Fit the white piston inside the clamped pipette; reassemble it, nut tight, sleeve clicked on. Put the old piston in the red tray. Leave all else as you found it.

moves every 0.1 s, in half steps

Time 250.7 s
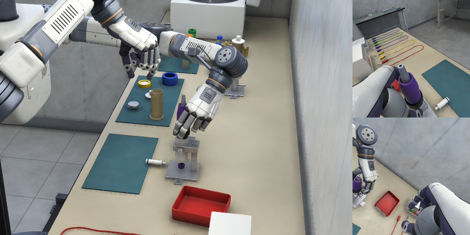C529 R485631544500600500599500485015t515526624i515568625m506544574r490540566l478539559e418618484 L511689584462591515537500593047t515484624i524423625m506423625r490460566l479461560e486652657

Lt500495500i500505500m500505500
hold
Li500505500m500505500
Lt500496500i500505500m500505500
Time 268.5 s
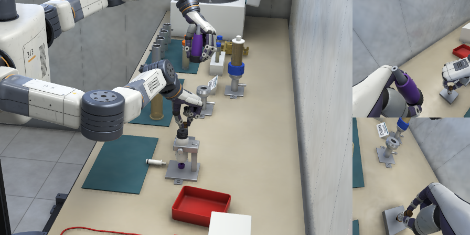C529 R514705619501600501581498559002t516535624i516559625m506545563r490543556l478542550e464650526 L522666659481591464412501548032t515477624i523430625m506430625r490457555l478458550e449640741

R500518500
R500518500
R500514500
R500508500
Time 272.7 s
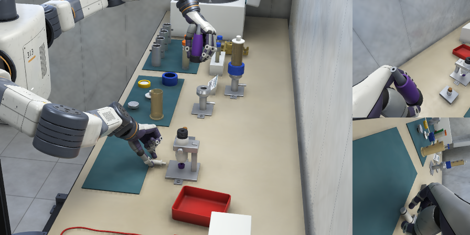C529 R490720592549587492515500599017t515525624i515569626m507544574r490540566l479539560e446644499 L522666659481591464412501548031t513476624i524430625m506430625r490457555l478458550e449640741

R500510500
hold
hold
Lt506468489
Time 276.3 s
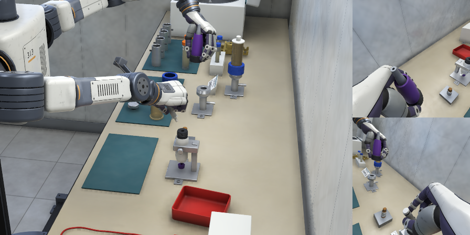C529 R503675586507585552588470538004t515532624i516557625m507544568r490541561l479540555e429620490 L522666659481591464412501548031t514477624i524430625m506430625r490457555l478458550e449640741

R522504483544540532500
R522504483544542532500
R522504483546542531500 Lt504467488
R524504485544540532500
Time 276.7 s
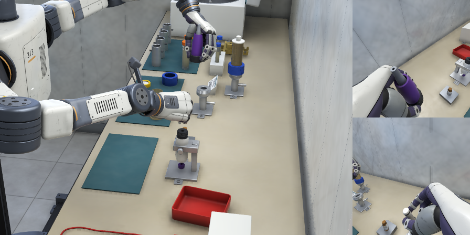C529 R508675584508567574599485503004t515532624i516557625m507544568r490541561l479540555e428633485 L522666659481591464412501548031t514477624i524430625m506430625r490457555l478458550e449640741

R520504487539534528500
R516508491532528523500
R508520494520518513500
R503526498509508506500
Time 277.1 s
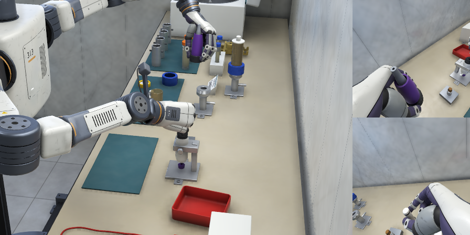C529 R511678583513553584599499485004t515532624i516557625m507544568r490541561l479540555e426644484 L522666659481591464412501548031t514477624i524430625m506430625r490457555l478458550e449640741

R500518500
hold
hold
hold
R501504504497500502500
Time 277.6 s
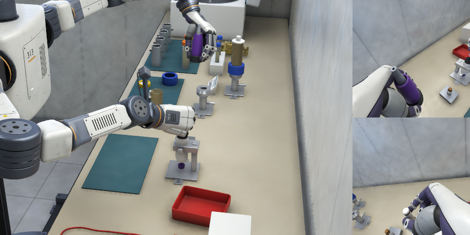C529 R511679583513553584599500485004t515532624i516557625m507544568r490541561l479540555e427646484 L522666659481591464412501548031t514477624i524430625m506430625r490457555l478458550e449640741

R502510506495500504500
R502512506495500504500
R501514504
R500514500
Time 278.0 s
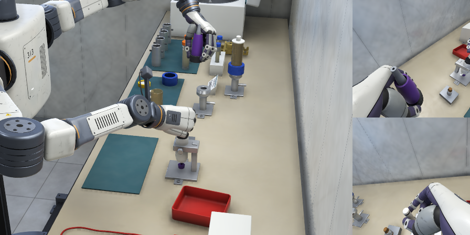C529 R511681584512555582599502485004t515532624i516557625m507544568r490541561l479540555e428646485 L522666659481591464412501548031t514477624i524430625m506430625r490457555l478458550e449640741

R500512500
R502508499
R500506500t500505499
Rt500507499i501495499m500500499r500501499
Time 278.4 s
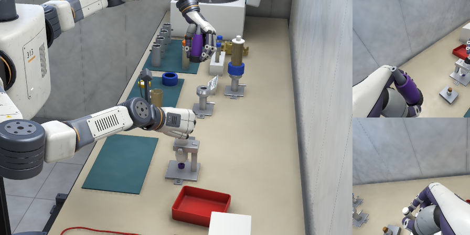C529 R511683584512555583599501485004t516532624i516557625m507544568r490541561l479540555e428647485 L522666659481591464412501548031t514477624i524430625m506430625r490457555l478458550e449640741

Ri501494498m500500498r499501498l500501499
Rt499508498i501492498m500500498l500501498
Rt500514495i502486495
Rt501523491i504477490m500500499r500501499
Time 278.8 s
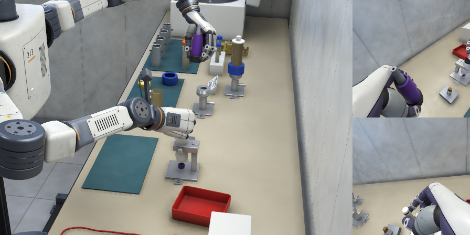C529 R511683584512555583599501485003t516533624i516557626m507544566r490542559l478541553e428647485 L522666659481591464412501548031t514477624i524430625m506430625r490457555l478458550e449640741

R500508500t501526489i505475488m500500498r500501498l500500499
R500512500i505474488r500501498
R500516497m500500498l500501499
R500522497r500500499
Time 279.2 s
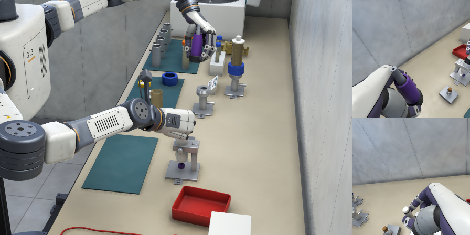C529 R511683584512555583599501485001t517535624i516557625m507544564r490543557l478541552e428647485 L522666659481591464412501548031t514477624i524430625m506430625r490457555l478458550e449640741

R502522499 Lt505467488
R500520500
R500520500
hold
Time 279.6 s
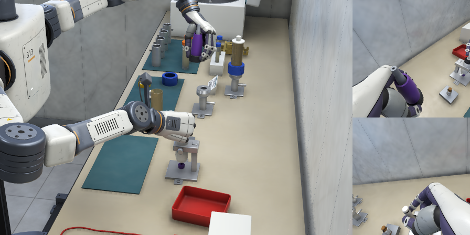C529 R511685584512555583599501485001t518535624i516557625m507545563r490543557l478542552e428649485 L522666659481591464412501548031t516477624i524430625m506430625r490457555l478458550e449640741

R499514498
R499506498
R500502500
hold
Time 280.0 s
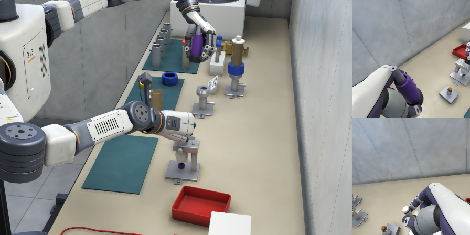C529 R511685584512555583599501485001t517535624i516557626m507545563r490543557l478542551e428649485 L522666659481591464412501548031t516477624i524430625m506431625r490457555l478458550e449640741

hold
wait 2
Rt500513496i503486495
Rt501500500i500499500
Rt500498500i499502500
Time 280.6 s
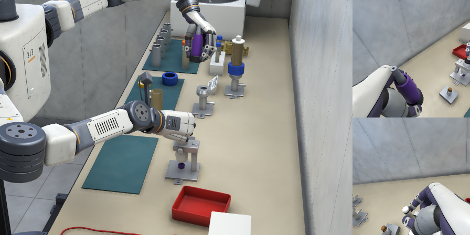C529 R511685584512555583599501485002t517534624i517557626m507544563r490543557l478542551e428648485 L522666659481591464412501548031t516477624i524430625m506431625r490457555l478458550e449640741

Rt500496500i499504500 Lt503467488
R500502500t499492500i499510499m500500502r500499502l500500501
Rt498492500i499510499m500499505r500498504l501497503
Rt498497500i499506499m500499504r500499503l500499503
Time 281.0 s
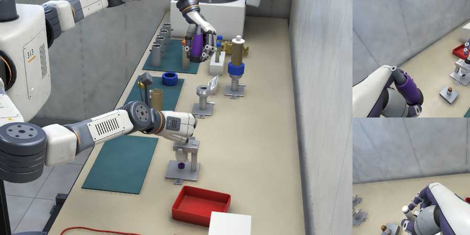C529 R511685584512555582599502485014t516526624i515567625m507544566r490541559l478541553e428649485 L522666659481591464412501548031t515477624i524430625m506430625r490457555l478458550e449640741

Ri500501500m499499507r500497504l501498505
Rr500498504
Rm500500505l501499504
R500490500r500500502
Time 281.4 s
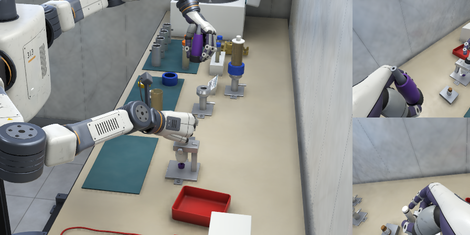C529 R511685584512555582599502485014t515526624i515568625m506543572r490539563l479539558e428648485 L522666659481591464412501548031t515477624i524430625m506430625r490457555l478458550e449640741

R500472500i500499500m500501502e500472500 Lt502467488e502500499
R500456500492496499500r500501501e501448502
R500450503478488497500r500501501 Le502500499
R502458506462480496500r500501501
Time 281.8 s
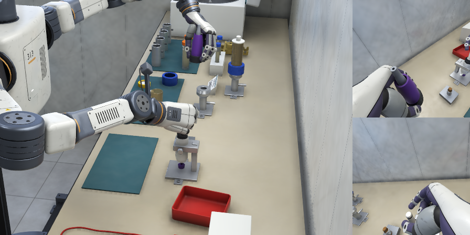C529 R511678583510560579599500488014t515526624i515568625m506544574r490540565l479539559e429640485 L522666658481591464412500548031t514477624i524430625m506430625r490457555l478458550e449641741

R503468508448474494500e527410532
R503482508441472494500r500500501e530428537
R502482509438470494500e532434543
R503484510437468492500e533436548
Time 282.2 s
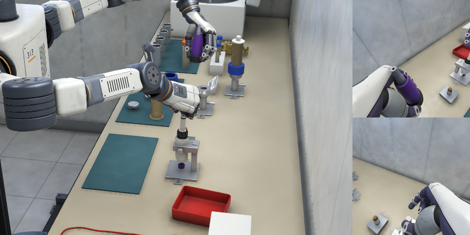C529 R511674584501583556600495505014t515527624i515568625m506544574r490540566l479539559e435623493 L522666659481591464412500548031t514477624i524430625m506430625r490457555l478458550e449640741

R500486510438470491500e532438553
R502486509441472492500
R500490510448474494500
R500498507459478496500
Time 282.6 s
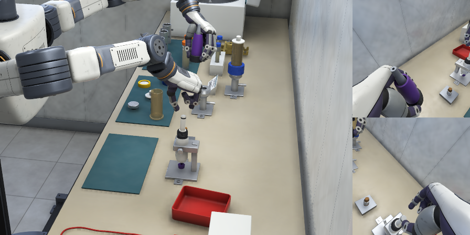C529 R511672584499599514595497530014t515527624i515568625m506544574r490540566l479539559e441612503 L522666659481591464412501548031t514477624i524430625m506430625r490457555l478458550e449640741

R501510504472486496500
R501514502483494498500
hold
hold
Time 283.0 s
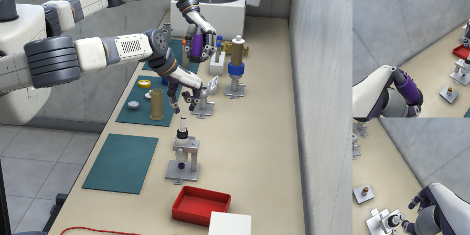C529 R512674584500600500593500536014t515527624i515568625m506544574r490540566l479539559e443610507 L522666659481591464412500548031t514477624i524430625m506430625r490457555l478458550e449640741

hold
Rt500504500i500496500
hold
Ri500495500
Rt500503500i500495500
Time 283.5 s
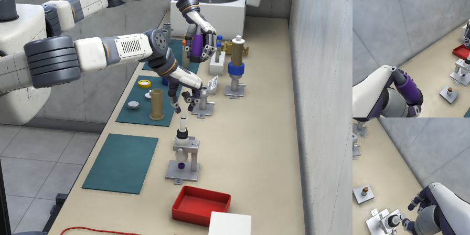C529 R512674584500600500593500536009t515530624i515564625m506544574r490540566l479539559e443610507 L522666659481591464412501548031t514477624i524430625m506430625r490457555l478458550e449640741

Rt500503500i500495500
Rt500503500i501495500
Rt500503500i501495500
Rt500503500i501495500
